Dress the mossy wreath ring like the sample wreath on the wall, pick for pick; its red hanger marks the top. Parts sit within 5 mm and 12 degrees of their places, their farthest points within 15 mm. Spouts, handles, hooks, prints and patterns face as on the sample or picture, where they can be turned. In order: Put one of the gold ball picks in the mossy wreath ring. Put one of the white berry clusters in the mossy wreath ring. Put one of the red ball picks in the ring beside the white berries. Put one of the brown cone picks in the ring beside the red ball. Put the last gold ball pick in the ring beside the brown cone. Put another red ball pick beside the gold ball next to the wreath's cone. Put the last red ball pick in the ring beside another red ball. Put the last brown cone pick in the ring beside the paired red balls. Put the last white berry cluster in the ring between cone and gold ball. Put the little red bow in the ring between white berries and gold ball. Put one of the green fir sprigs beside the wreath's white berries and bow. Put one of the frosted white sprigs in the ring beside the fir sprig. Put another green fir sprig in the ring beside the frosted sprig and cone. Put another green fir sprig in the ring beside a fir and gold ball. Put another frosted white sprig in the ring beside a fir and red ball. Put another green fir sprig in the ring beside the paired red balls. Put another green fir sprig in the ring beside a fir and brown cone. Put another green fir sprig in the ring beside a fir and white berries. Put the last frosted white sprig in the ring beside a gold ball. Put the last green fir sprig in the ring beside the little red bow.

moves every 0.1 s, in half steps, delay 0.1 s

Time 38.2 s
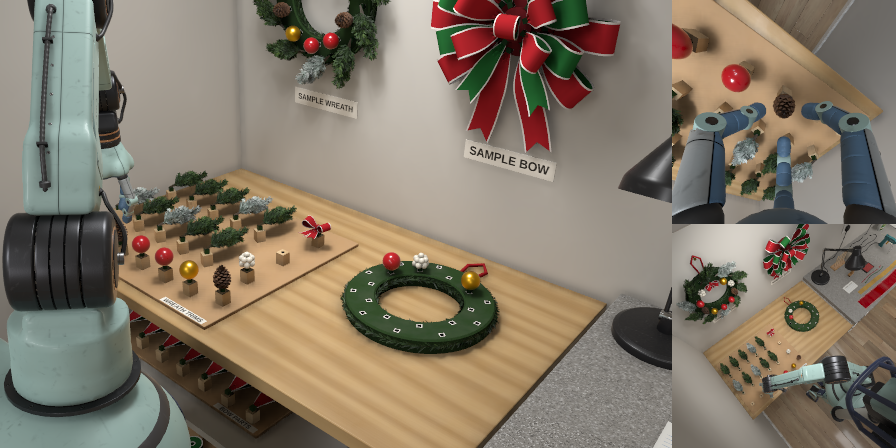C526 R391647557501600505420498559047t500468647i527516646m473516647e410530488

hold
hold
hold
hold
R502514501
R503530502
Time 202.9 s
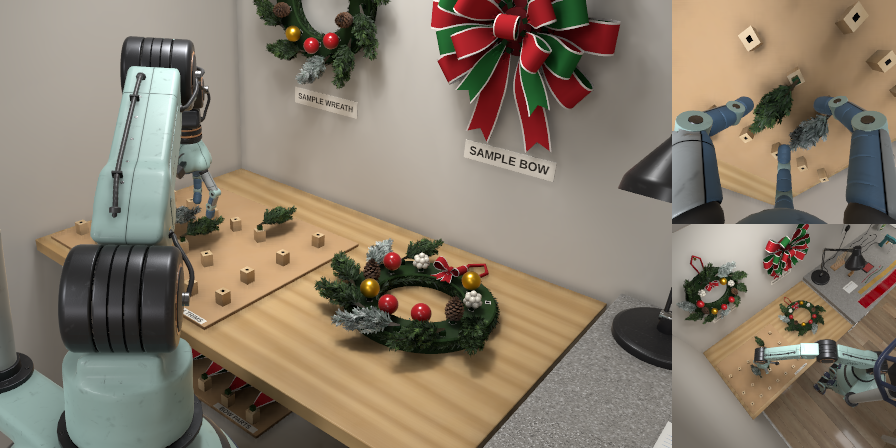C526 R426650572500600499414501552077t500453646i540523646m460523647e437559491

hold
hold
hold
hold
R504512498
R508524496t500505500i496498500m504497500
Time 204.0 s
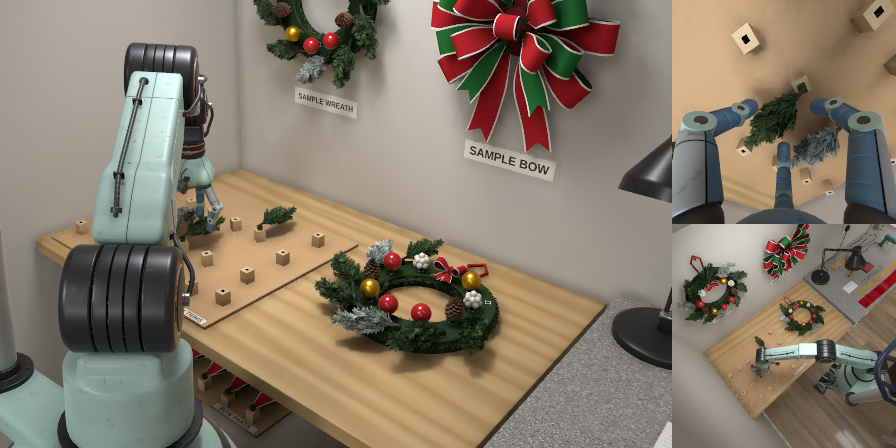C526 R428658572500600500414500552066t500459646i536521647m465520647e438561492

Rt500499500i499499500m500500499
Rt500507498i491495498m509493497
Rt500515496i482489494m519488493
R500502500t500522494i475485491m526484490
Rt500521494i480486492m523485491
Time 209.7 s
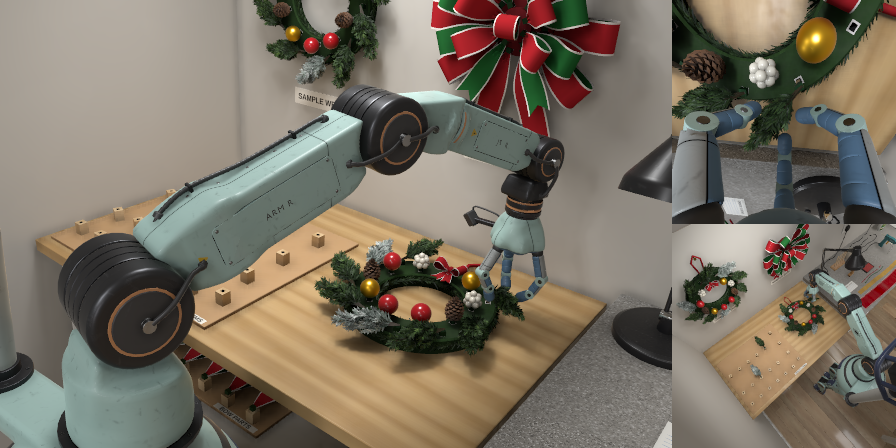C526 R579656505496600494591506540040t500463645i520512643m480512643e514567459

R499510502491500498500
R499510502
hold
hold
hold
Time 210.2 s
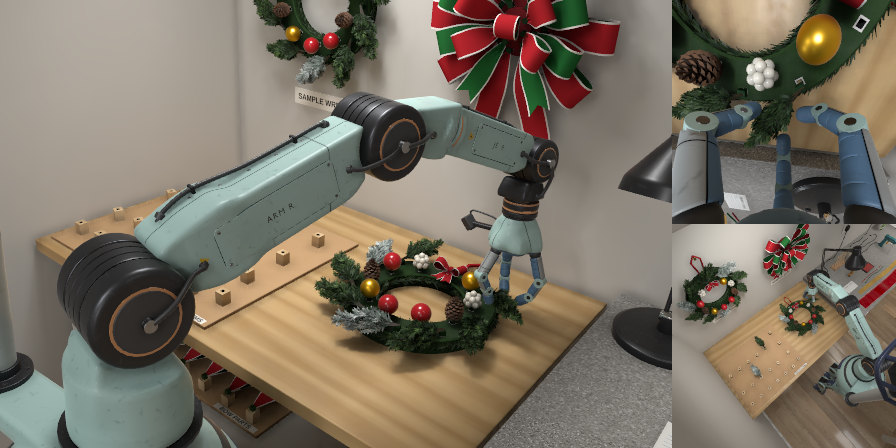C526 R579657505497599489591507540041t500463645i522512643m479512644e514570461

R500502500501500498500t500511497i499496499m502495499
R500500497504500498500t500501500i500500501m501500500
R498496496507500498500t500498500i502501500m498501500
R497490495508500496500t500496500i504501500m496501500
R497482495508500496500t500492500i513506501m485506501
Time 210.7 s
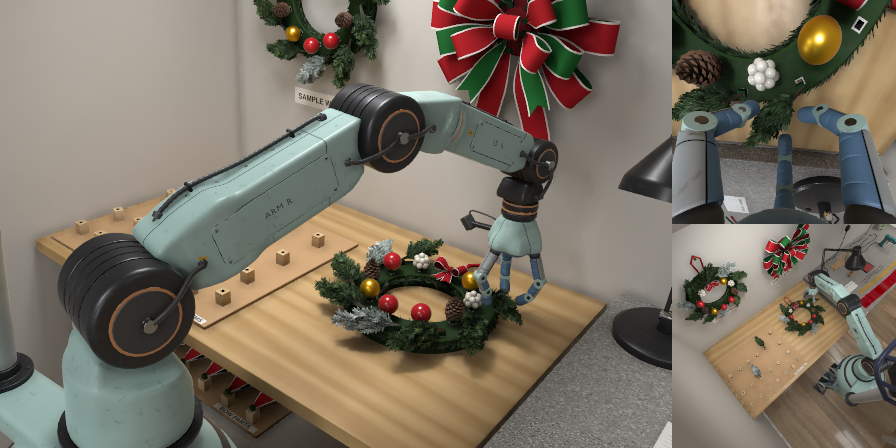C526 R579657505498600493591504540045t500460646i522514644m479514644e514566460

R498474496508500499500t500491501i516508502m482508502
R498470499507500501500i516508502m485508502
R498472503506500499500t500506501i497498502m504498502
R495480509t500512500i491495501m510495501
R493490515t500512500
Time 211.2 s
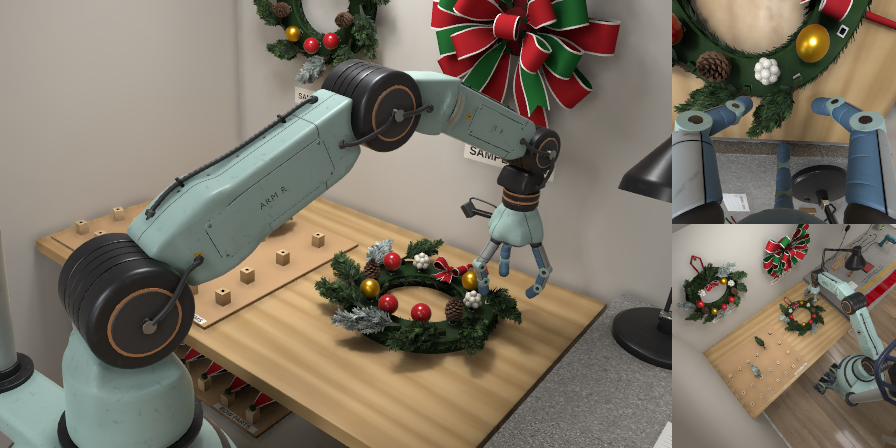C526 R578650505500600500592500540068t500455647i536520647m465520647e511558457

R490498520t500512500i489494500m512494500
R487500523t500512500i489494500m511494500
R489500524t500512500i489494500m511493500
R491502521t500512500i489494500m512493500
R492506517t500512500i490494500m506497500
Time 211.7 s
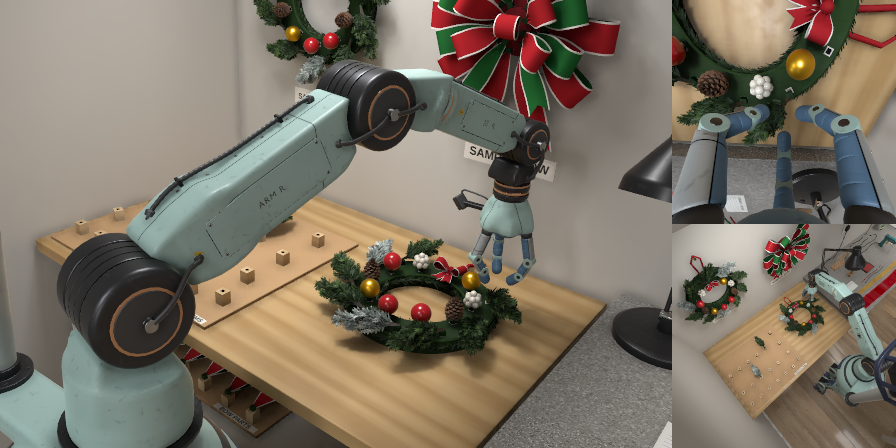C526 R575649511500600500592500540030t500474647i519511647m482510647e510559459

R494506511t500505500i495497499m506497499
R496506505t500505500i494497499m506497499
R499508502t500505500i495497500
R499512502i496498500m505497500
R500516503t500506500i496497500m505497500
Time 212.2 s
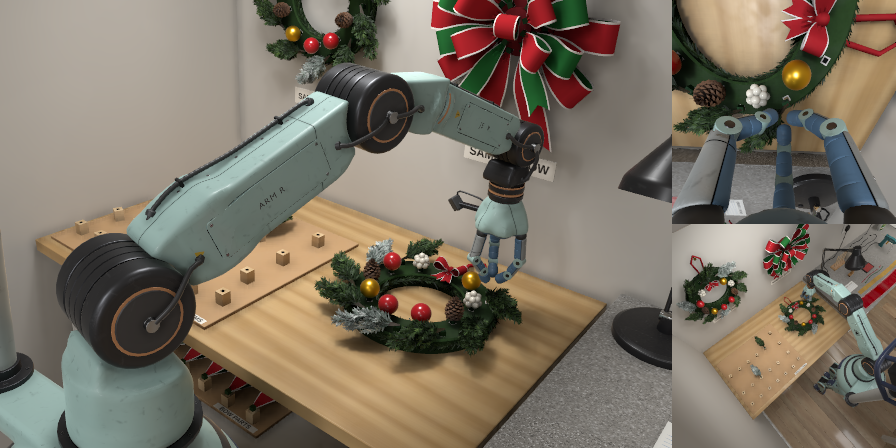C526 R574651513500600499592500540009t500485647i510506647m491506647e510560461

R499518502t500506500i495497500m504497500
R499524502t500506500m504498500
R499528502t500505500
R500530500t500503499i498499499m502500499
R500526500t500513493i484491490m516491490
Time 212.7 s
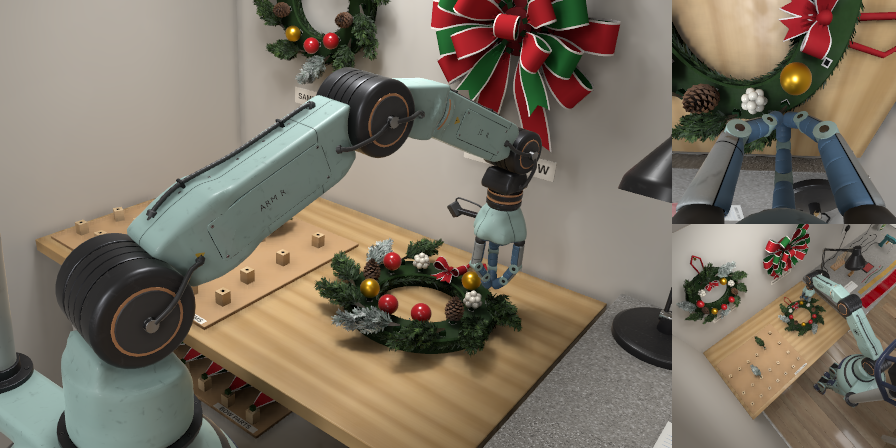C526 R574655513500600500592500540000t500491648i506504647m493503648e510562462

R499522502t500523485i472484477m529484477
R499520502t500529479i465480466m536480466
hold
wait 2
R498504499
R498492499
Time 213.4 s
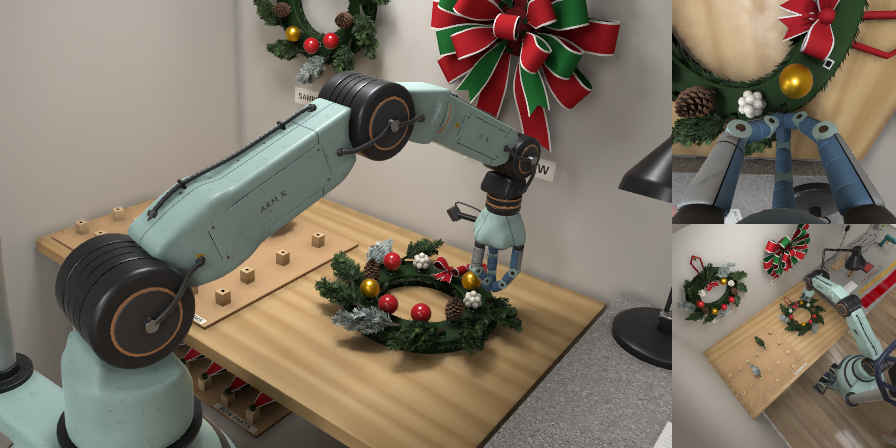C526 R574656513500600500592500540000t500494646i505503646m495502646e510563462

R496476502500498500500
R488462506501496498500
R459464516500490500500
R430470531500480503500t500526481i467481468m534481468
R404480544500470503500t500512490i480489482m520489482
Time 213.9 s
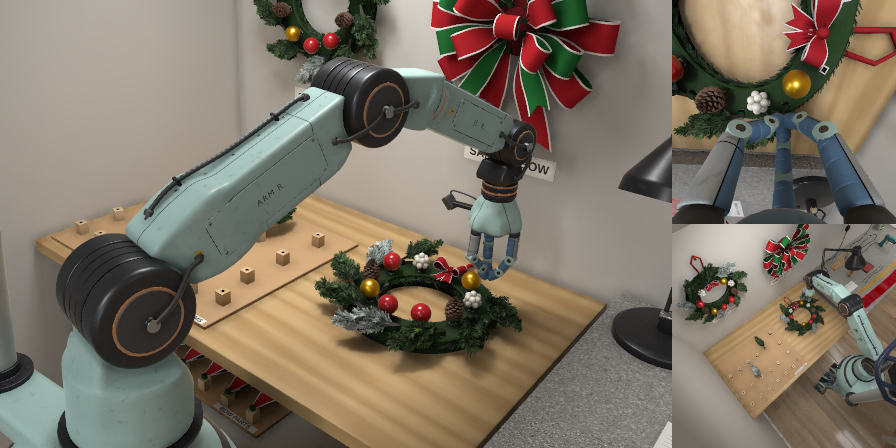C526 R570650515500600500590500544000t500494646i505503646m495502646e507557462

R389488550502464501500t500483500i510506498m490506498
R382494552502460501500t500463501i533519501m467519501
R383496551500456503500t500466502m468519502
R383498551500454503500t500473501i530517502m471517502
R381500554502452501500i515508500
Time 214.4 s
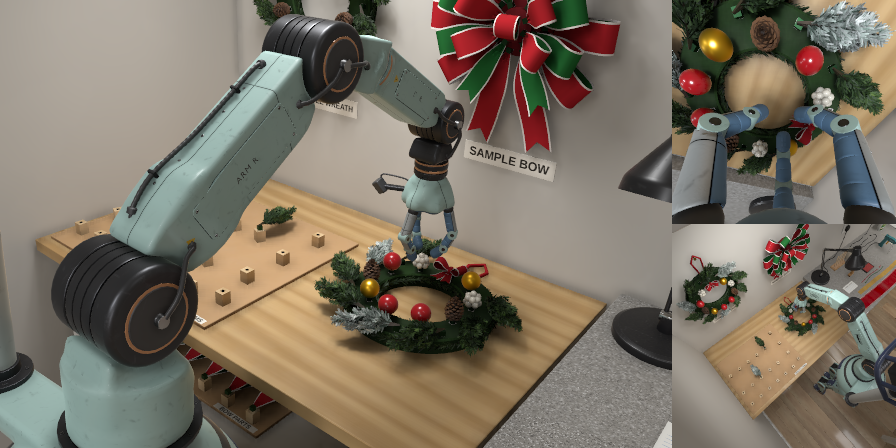C526 R540646528499600501569500572048t500465647i526515647m473514647e491545466

R382500552502450501500i506504499m494504499
R382500552503448502500
R385500552503448502500m500501500
R382500552502448501500
R381500554503448502500
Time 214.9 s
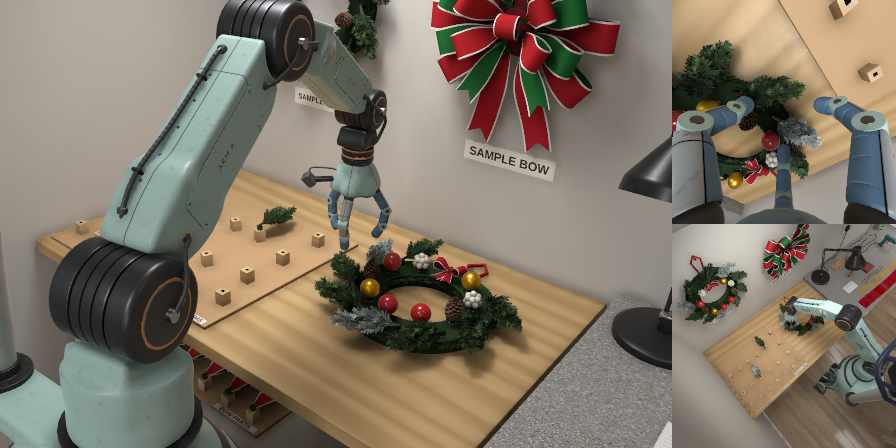C526 R507646543498600502527499596077t500453647i540523646m460523646e476541472

R382500552503446502500
R385502552503446502500
R385502552504448501500
R383500551504450501500
R383500551504450501500
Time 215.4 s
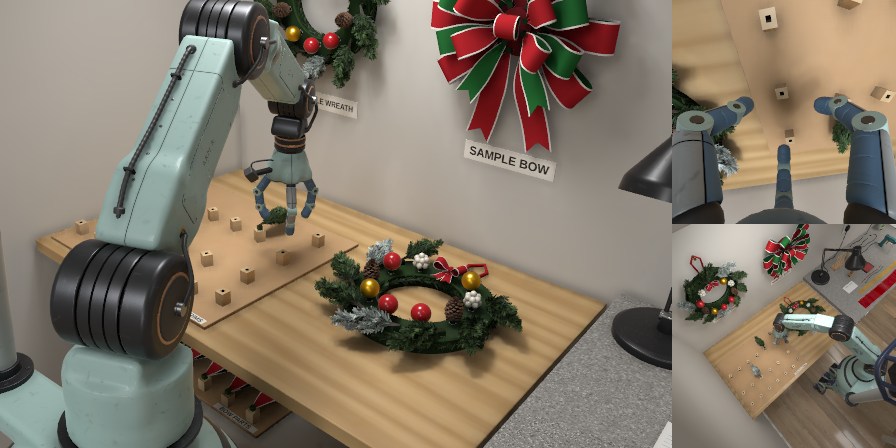C526 R474646557496600503476496597077t500453647i540523646m460523647e462543479

R382500552504450501500
R384500554504452501500
R382500552504454501500
R383502551504458501500
R385506552504460501500
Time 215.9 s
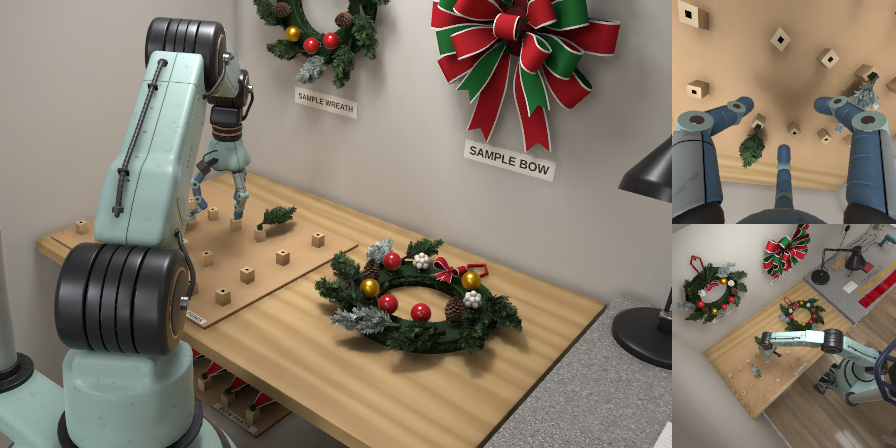C526 R441646572494600504435493576077t500453647i540523646m460523647e447552488

R386510550504464501500
R407514541503472500500
R430516531503480500500
R462512519502490501500
R487506507
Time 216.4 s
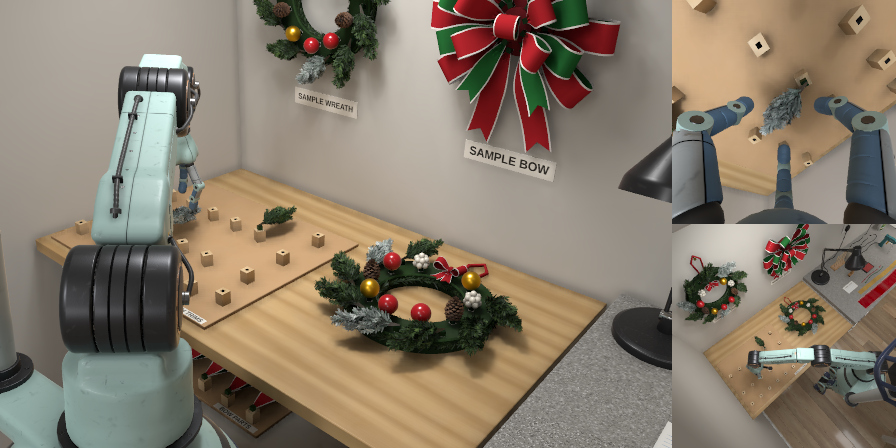C526 R414649583493600504415492552077t500453647i540523646m460523647e432572496

R499504502
R500502500502500501500
hold
hold
hold
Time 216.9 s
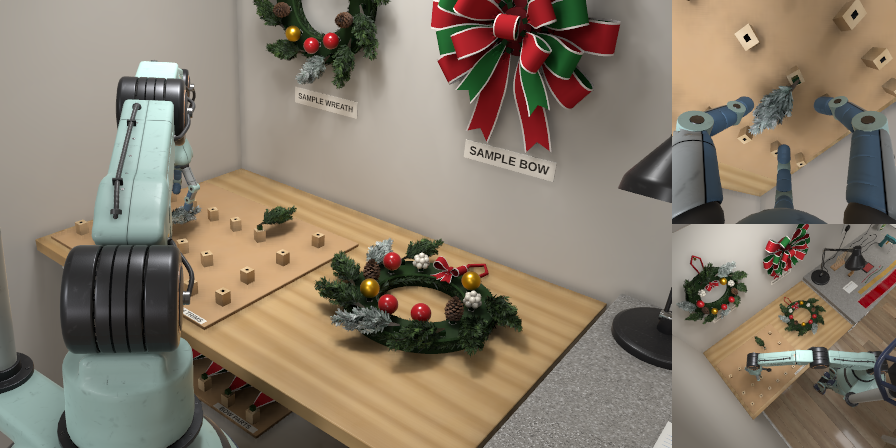C526 R412650584492600504414491551077t500453647i540523646m460523647e432574497

R502512501
R502524501t500505500i496497500m504498500
R499530502
R499530502t500505500m504497500
R500526500t500505500i496498500m504497500
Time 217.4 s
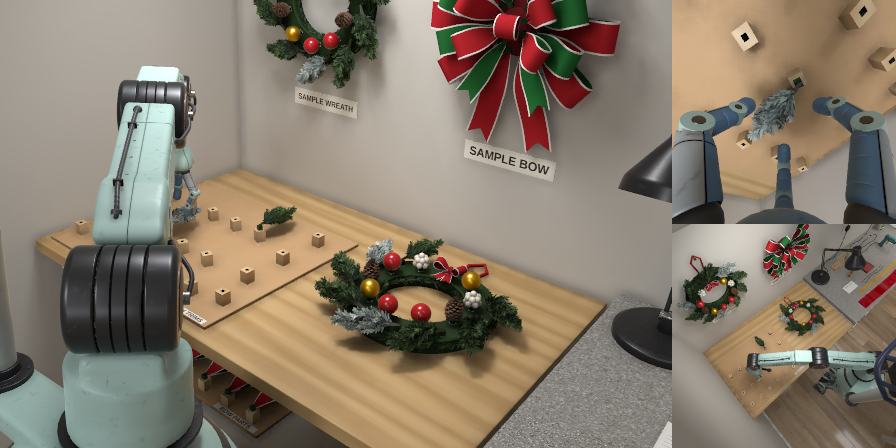C526 R413654584492600504415491551071t500457647i538522646m462522647e432576497

R500518500t500505500i496498500m504497500
R500510500t500505500i496498500m505498500
Rt500500499i496498500m499500500
Rt500505499i495497499m506496499
Rt500513497i486491496m515489495
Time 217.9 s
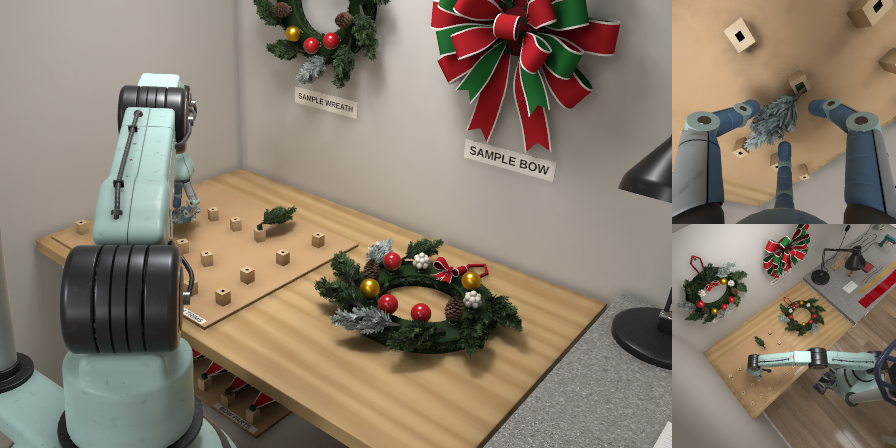C526 R413659584492600505415491551064t500460647i534520647m465521647e432578498

Rt500521494i478486491m525484490
Rt500522493i478486491m524484490
Ri483487493m519484492
Rt500522493i491487496m510484495
R502498501t500522493i495487497m505485497
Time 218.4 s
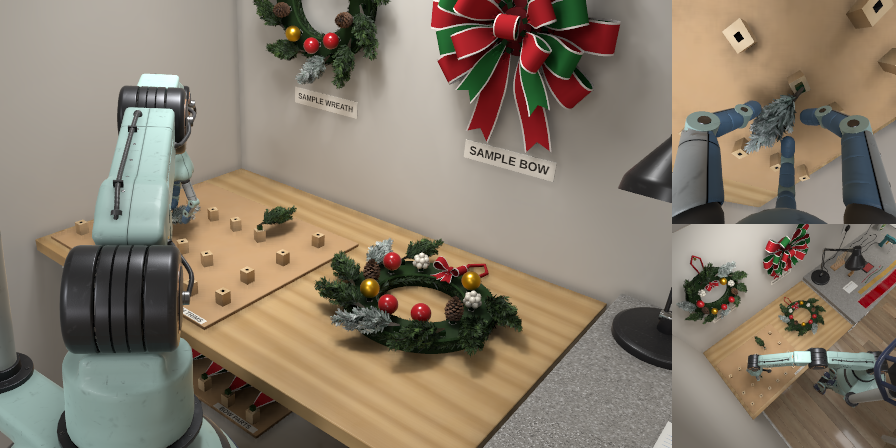C526 R412659584492600504415491551045t500463646i520517643m479518643e431578498

R502482501m505485496
R504462501i495487496m505484496
R512442497
R529436490500504500500i497488497
R560442479498512499500t500518494i498488497m505486496
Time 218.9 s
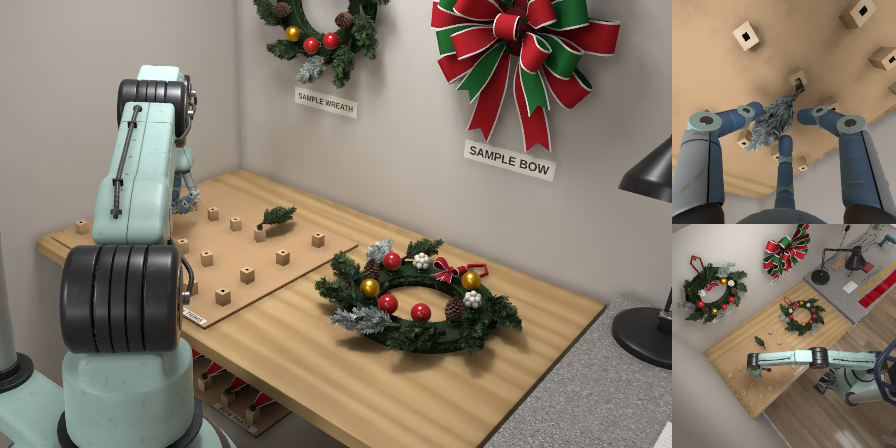C526 R414651584492600505415491551041t500465646i520514643m478515644e432574497

R592452471498520499500
R613466464497524500500
R618480461496528499500t500519493i499488497m503486496
R621490460497530498500
R619494462497532498500
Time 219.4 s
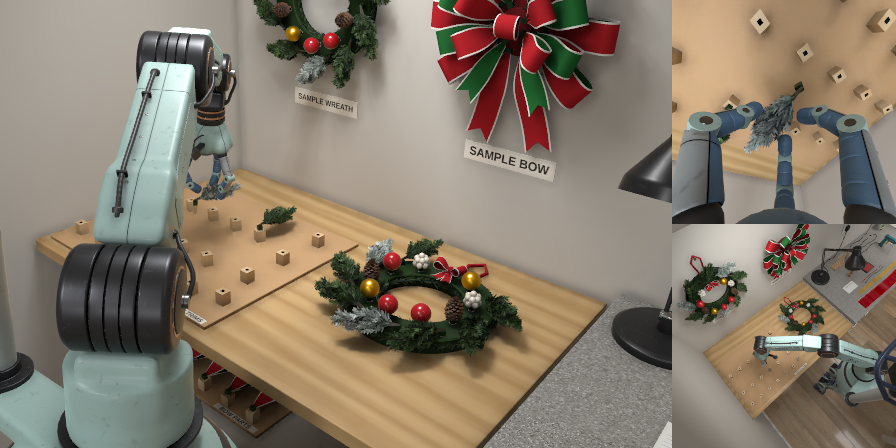C526 R438640576494600504426492567041t500464646i520513643m479514643e445555489

R619498462497534498500i500488498m502487497
R621500463498534499500
R619500462498536499500i501488498m501486497
R619500462497538498500
R619500462497538498500
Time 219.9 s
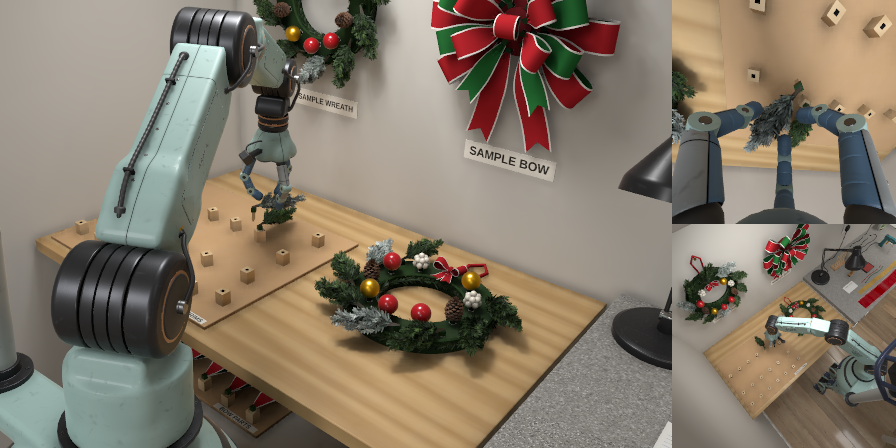C526 R472639566496600505451494587041t500464646i521513643m479513643e460546482

R619500462497538498500i501487497m500487497
R619500462498538499500
R619500462500538497500
R622500461500538497500
R618500463500536497500
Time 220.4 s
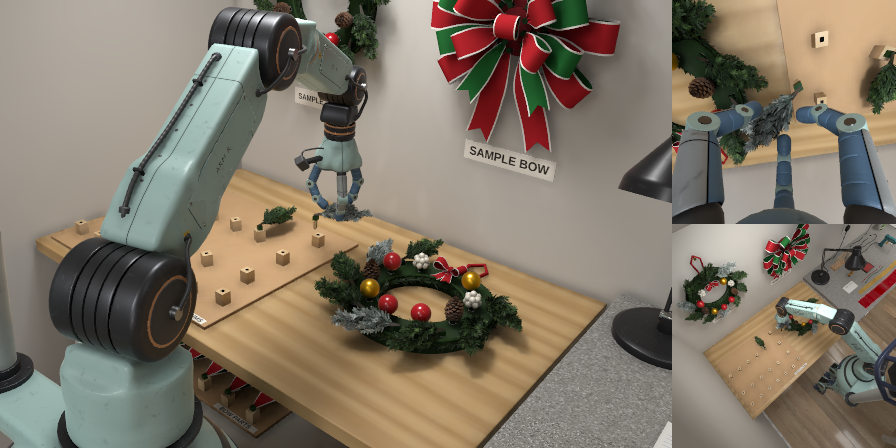C526 R506639555499600504486496599041t500463646i521512643m478513643e475546477

R619500462500536497500
R619500462500536497500
R622502461500536497500
R619502462500532497500
R618506463500530497500
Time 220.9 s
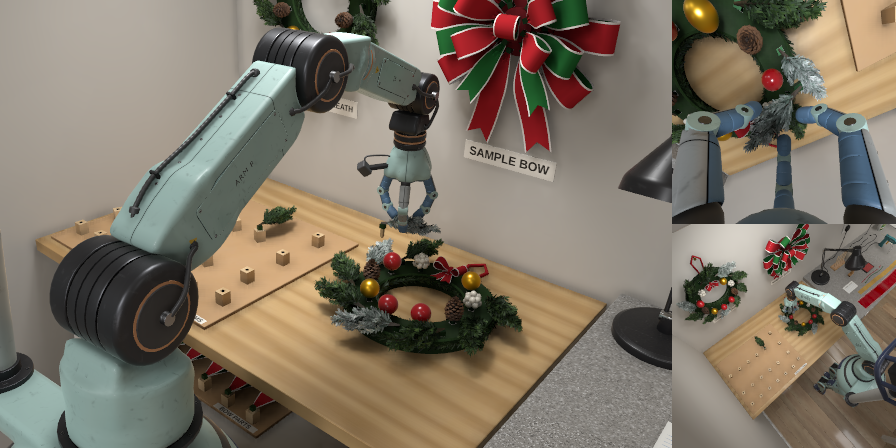C526 R539640544502600503521497598041t500463646i521512643m478513643e490553473

R619510462500530497500i502488498m500487498
R615520464501528498500
R608532466501524498500
R581544475501516498500
R547548486500508497500
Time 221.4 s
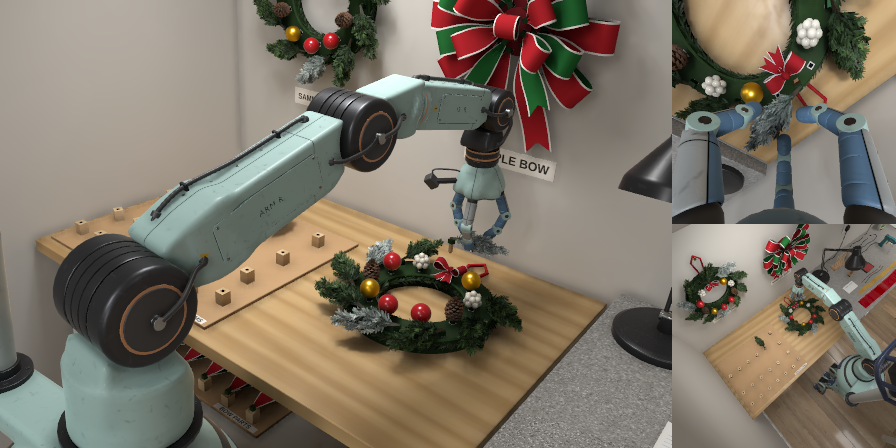C526 R571644534503600503546496588041t500463646i521512643m479513644e508574471

R522532495500504497500
R507514501
hold
hold
R499500502
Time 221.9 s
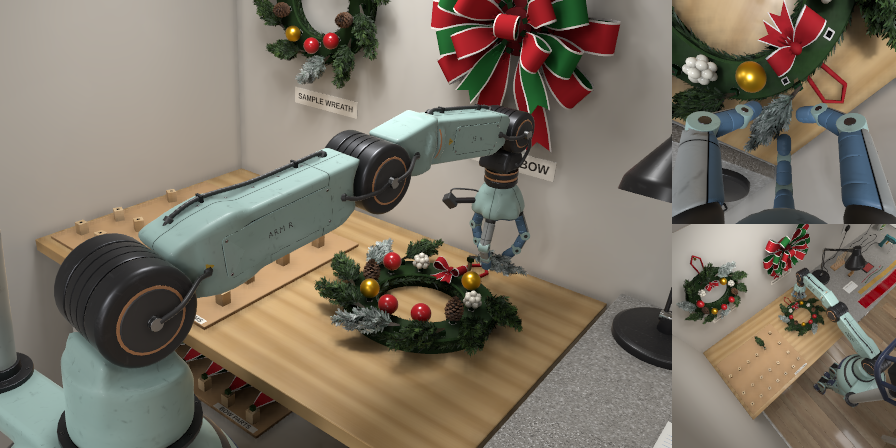C526 R578651532504600503550496587041t500463646i521512643m479513644e512586471

hold
hold
R500500500
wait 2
R505482491
R510470480499502502500
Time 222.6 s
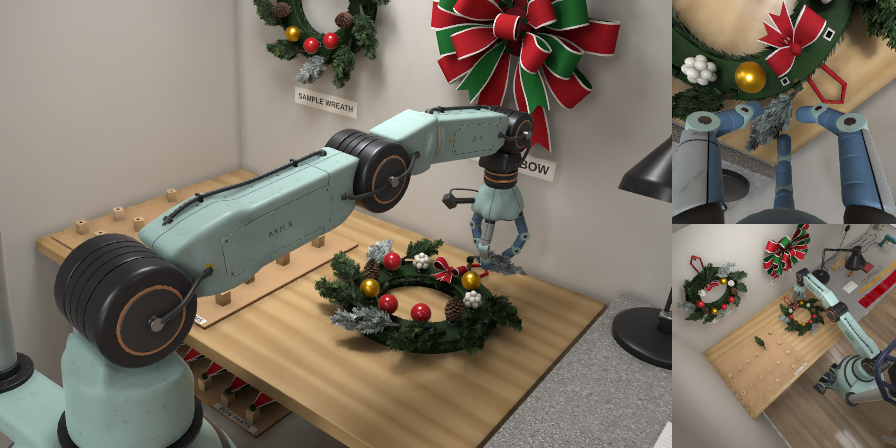C526 R578651532504600502550496587041t500463646i521512643m479513644e512586471

R515490474
R520520472498502503500
R514520483
R504512495
hold
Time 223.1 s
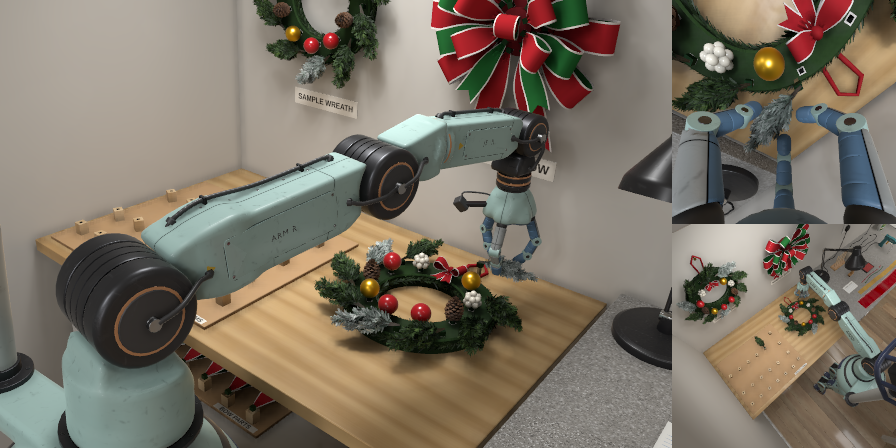C526 R581651526503600501551498586041t500463646i521512643m479513644e514587468

hold
R500502500
hold
hold
hold
R498500503
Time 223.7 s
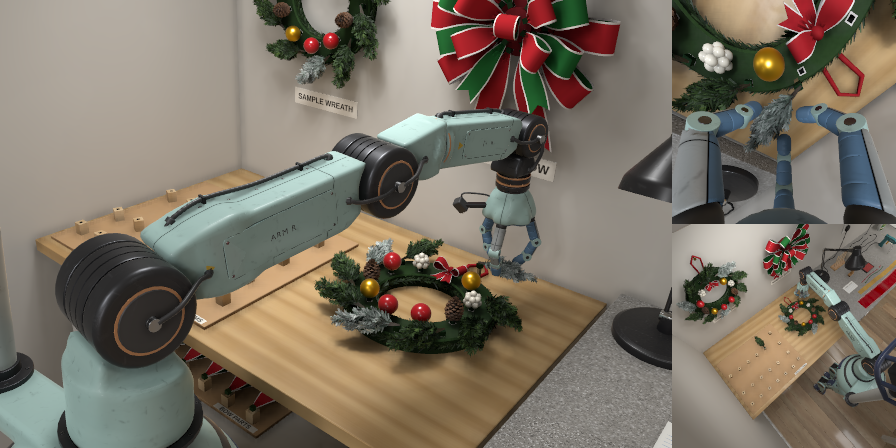C526 R581651526503600501551498586041t500463646i521512643m479513644e514586468

R493502505
R491504508
R491504508
R492506507
R496508505
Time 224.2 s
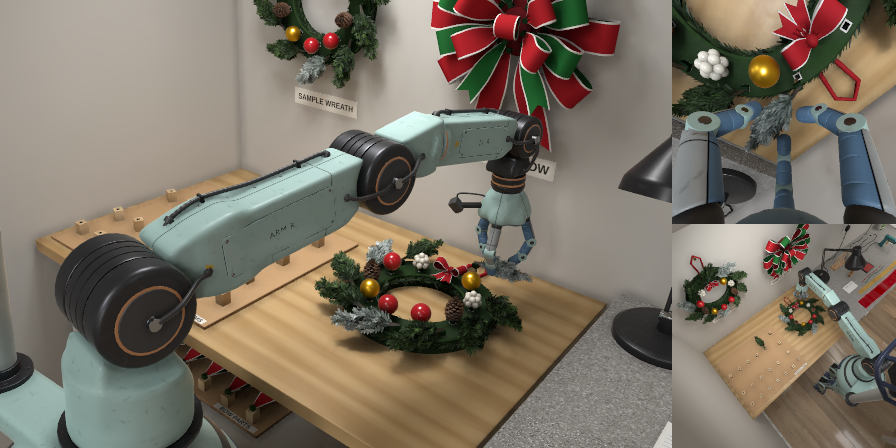C526 R579652528503600501551498586041t500463646i521512643m479513644e513585469

R500512503
R503514502498502499500
R502514501498502496500
R499512502497500495500
R497508500495498493500t500521492i502489499m499487497
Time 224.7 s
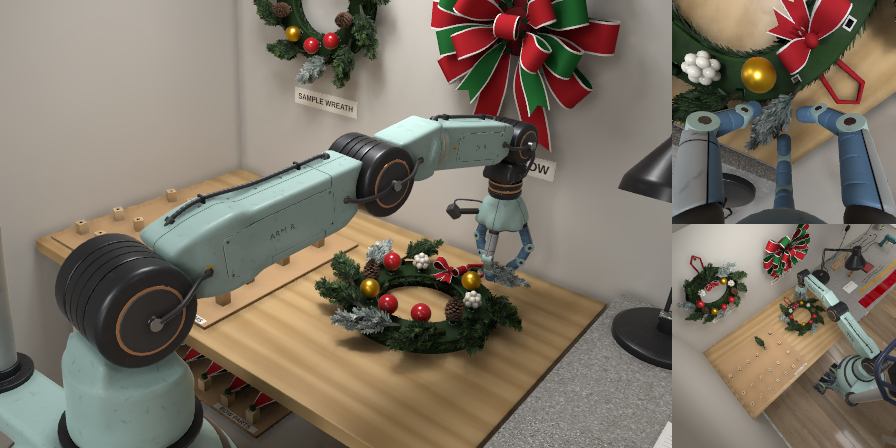C526 R579656529505600500552498585041t500463646i521512643m479513644e513587470

R499510502495500493500
R500508500
R500506500498500499500
R500504500498500499500
hold
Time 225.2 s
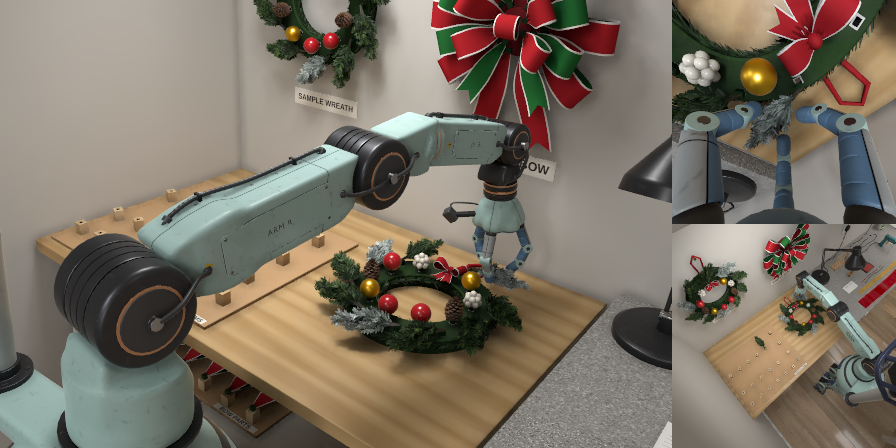C526 R579657529508600497551498586042t500463645i521512643m478512644e511584471

hold
hold
R500502500500500500500t500511497i500496500m501496499
R501500498502500501500t500499500i499500500m500500501
R501496496503500502500t500498500i502501500m498501500
R502490494503500505500t500496500i504501500m496501500
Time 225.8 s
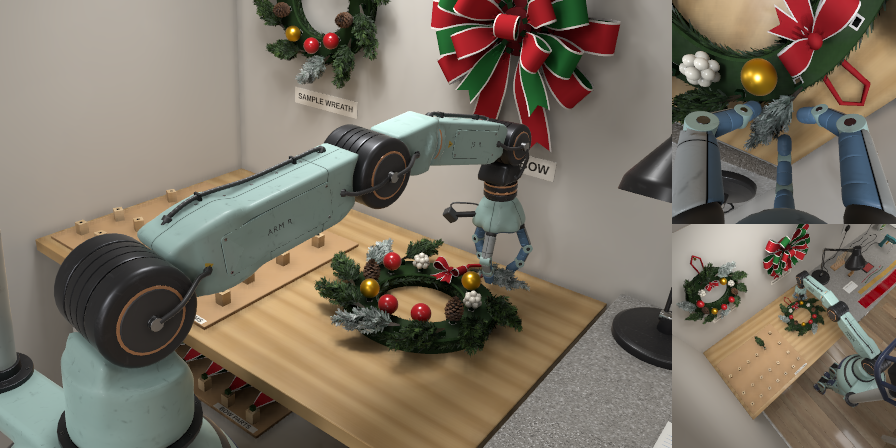C526 R579657528507600498552498586044t500462646i521513644m478514645e511584470

R502480494503500505500t500492500i514506501m487506500
R501474496503500505500t500491500i517508502m484508501
R498472499505500504500t500493501i516508502m487507502
R496474502t500506501i497498502m504498502
R491480505500498503500t500512501i491495501m509495501
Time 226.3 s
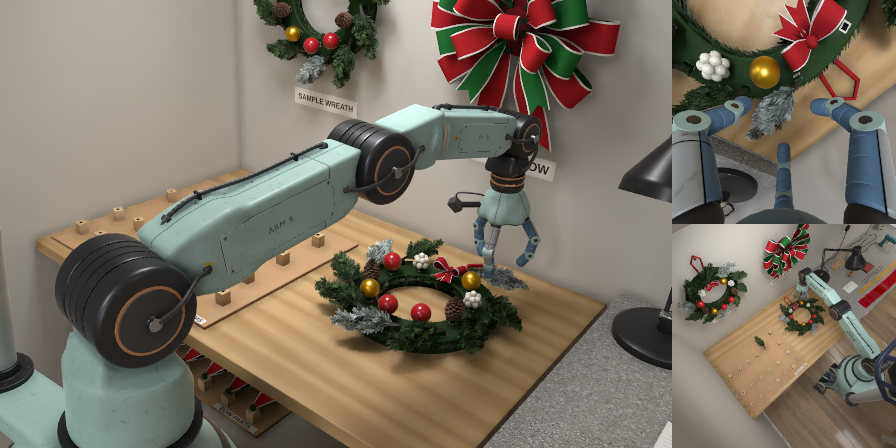C526 R579651528503600502552497585074t500451646i538521646m463521646e513581468

R485490509t500512500m510494500
R481498511498500503500t500512500i489494500m511494500
R479500511t500513500i489494500m511494500
R479502511498500503500t500512500i489494500m510494500
R479502511t500513500i489494500m511494500
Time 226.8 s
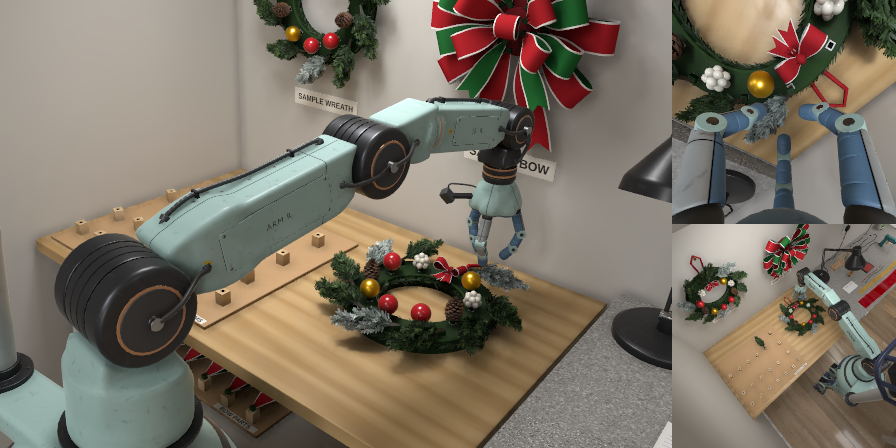C526 R574649530501600501551499586038t500471647i523513647m478513647e511580470

R484506510t500513500i489494500m510494500
R489506507t500506500i495497500m505497500
R493508502t500506500i494497500m505497500
R497508500t500506500i494497500m505497500
R500510500m505497500
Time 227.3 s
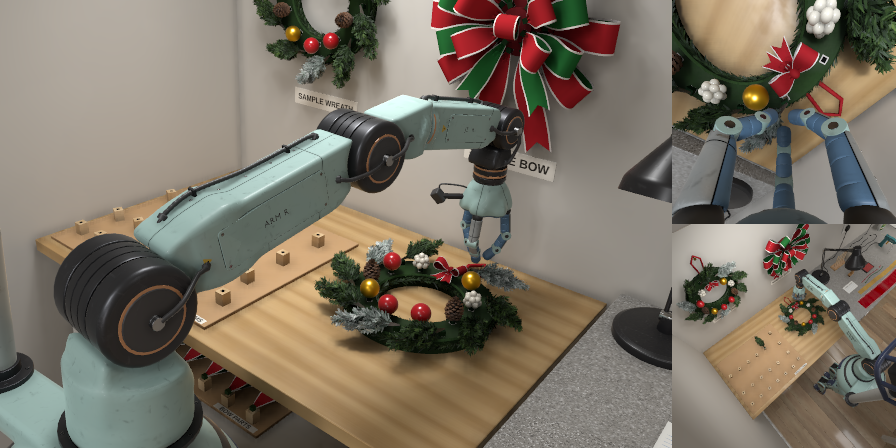C526 R571651532500600500551500586013t500484647i512507647m488507647e509578471

R499514502t500506499i494497499m506497499
R499520502t500506499i495497499m506497499
R500524500t500506500
R500526500t500505500
R499526502t500503498i496497498m505498497
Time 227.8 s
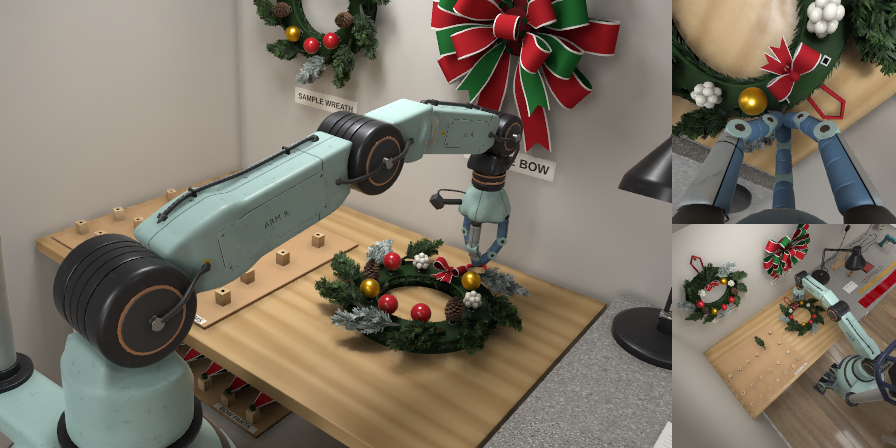C526 R571654532500600500551499586000t500492648i506504647m493504648e509579471

R499526502t500514492i482489488m519489488
R500522500t500524484i470482475m530482475
Rt500529479i465479466m536479466
R498516499m535480466
hold
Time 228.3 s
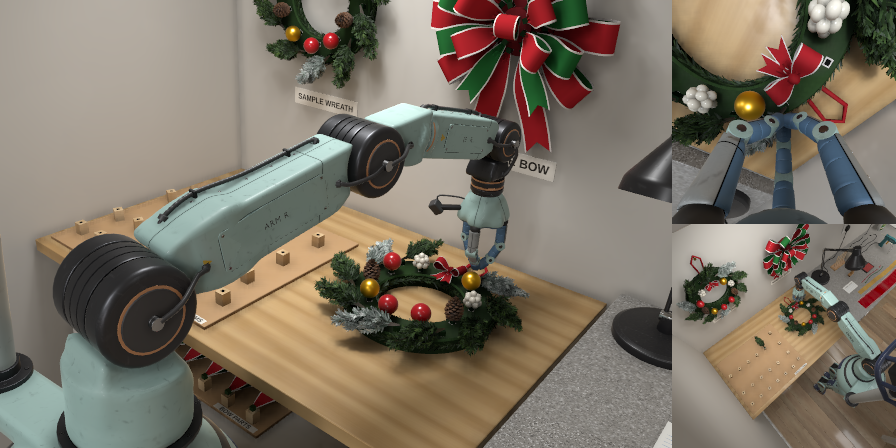C526 R571656533500600501551499586000t500494646i505503646m495503646e509580472

hold
R500504500
R500494500
R497478500
R489464504500498500500i466480467
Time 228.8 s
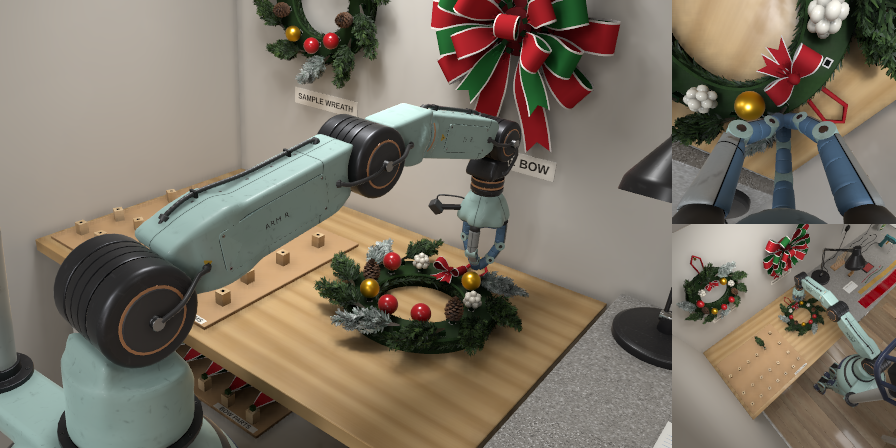C526 R571655533500600500551500586000t500494646i504503646m495503646e509580472

R464468520500488500500
R436478536500478500500t500527481i467480468m534481468
R410488549503466500500t500513490i480488482m521489482
R391494557503456500500t500483500i510506498m490506498
R387498559503450500500t500463501i533519501m470517501
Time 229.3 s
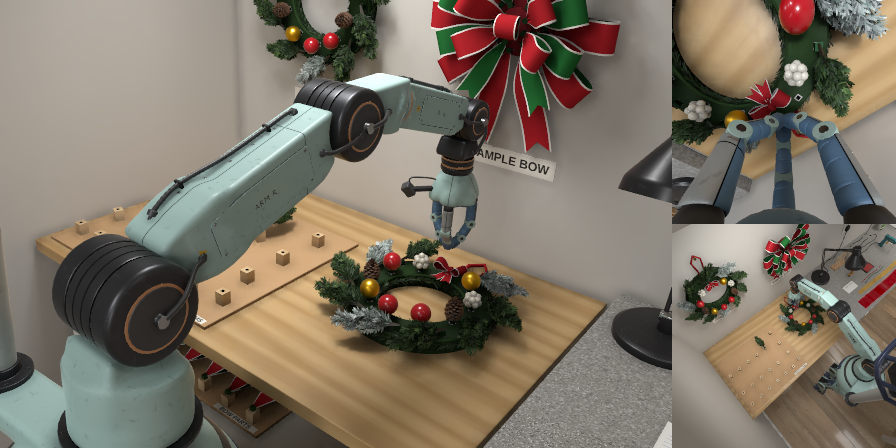C526 R554649541500600502532498595000t500493646i505503646m494502646e502568474

R386500560503446500500i532519502m471518502
R386500560504444498500t500472500i530517502m471517502
R386500560506442499500t500488499
R385500562506440499500t500495499i506504499m492505499
R388500562504440498500t500499500
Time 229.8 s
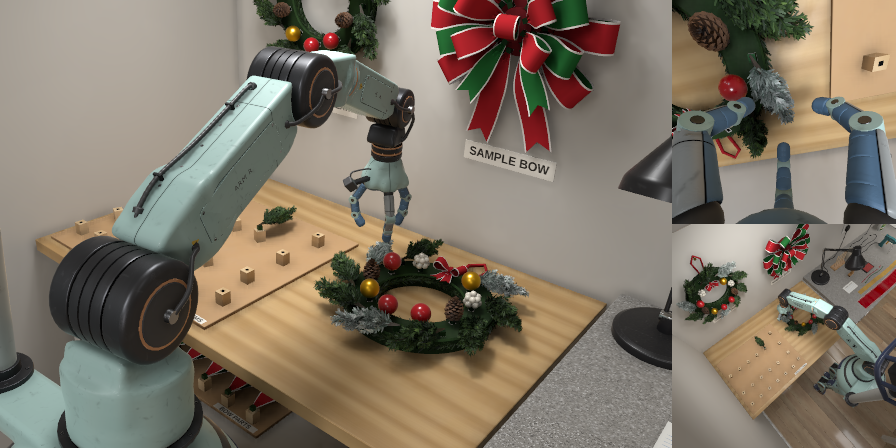C526 R523649558500600506480495598075t500454646i539523647m461522647e486559480

R386502560504440495500
R386502560505442497500
R388500562505444497500
R389500560504448495500
R386500560504450495500
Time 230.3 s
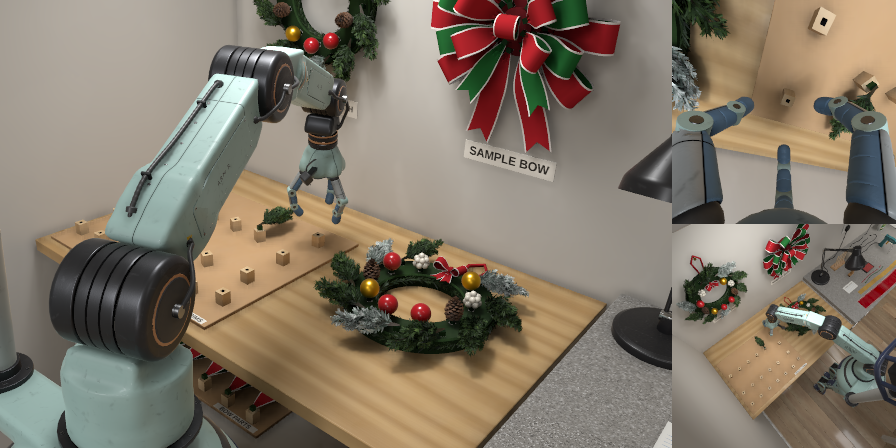C526 R491649575500600509431493572077t500454646i540523646m460523647e471560488

R393502558505456497500
R412504547504466498500
R433506536501478498500
R463506521501488498500
R485504509
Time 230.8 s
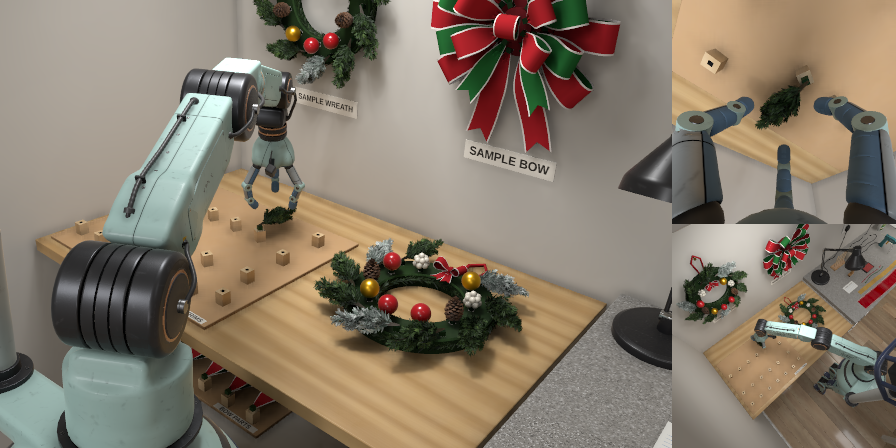C526 R467650588499599511411494545077t500454646i540523646m460523647e458571495

R499502502
hold
hold
hold
hold
R500512500
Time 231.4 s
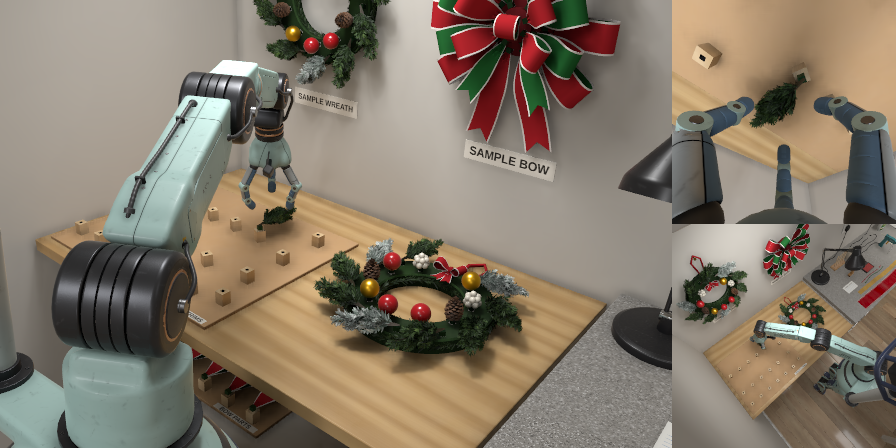C526 R466650588499599512411494545077t500454646i540523646m460523647e457572496

R500526500t500505500i496497500m504498500
R501532498500502500500
R503530500t500505500m504498500
R502524501t500505500i499500500m504498500
R500518500t500505500i501500500m504498500
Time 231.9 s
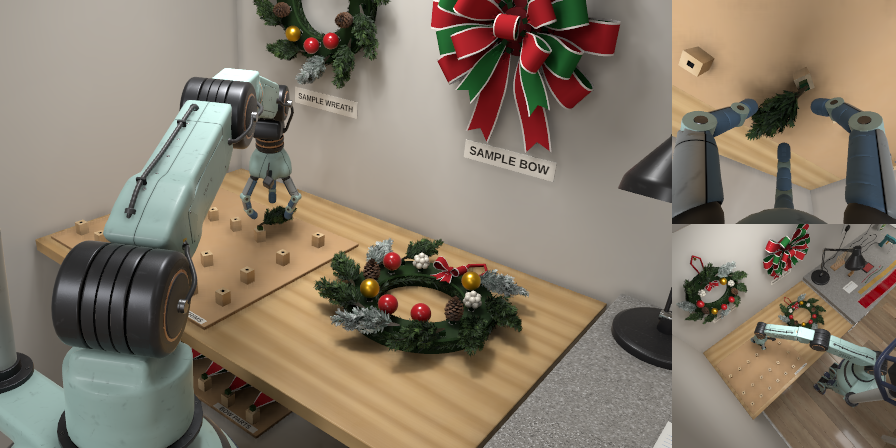C526 R467657588500599512411494546068t500458647i537521646m463521647e457574496

R500510500t500505500m504498500
R500504500t500501500i500499500m500499500
Rt500507498i489493498m509494498
Rt500515496i480488494m519488494
Rt500521493i474484491m526485490
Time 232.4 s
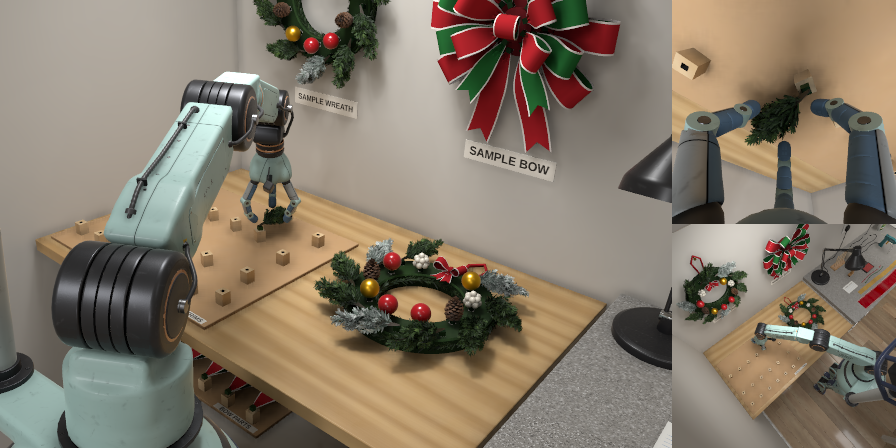C526 R467659588500599512411494546063t500462646i535521646m467520646e457575497

R500502500i479485492m522485491
Rt500524493i485485494m516485493
Rt500523493i488485495m513485494
R500498500t500521493m513485494
R500484500
